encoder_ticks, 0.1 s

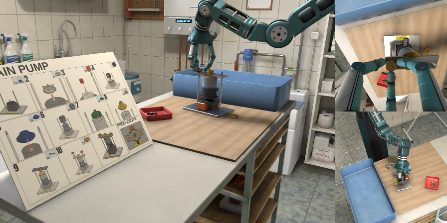R joints -24 43 74 -30 -90 -135, 605 169 177, -1 0 -100, -88 48 1, 31, tips 0 -24 152, 21 12 152, -21 12 153. Torso joints 811. Base. Camera -196 1160 371, 67 -68 -29, -71 -70 2
1780,2537,2892,1704,1020,506,31,0,-24,152,21,12,152,-21,12,153,811,0,0,2048

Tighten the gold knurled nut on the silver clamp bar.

1815,2495,2976,1890,1099,215,21,0,-20,152,17,10,152,-16,9,152,811,0,0,2048
